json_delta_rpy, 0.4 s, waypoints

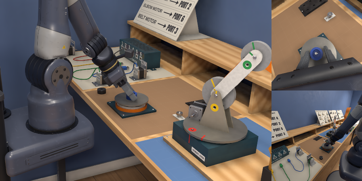R 347 -48 53, 50 -31 -81, -52 -85 0, 47. Camera -447 -1011 573, 60 71 -38, 77 -63 3

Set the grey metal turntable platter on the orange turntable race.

{"arm": {"position": {"x": -0.3, "y": -0.5, "z": 9.7}, "rotation": {"roll": 0.1, "pitch": 0.0, "yaw": 0.2}}}
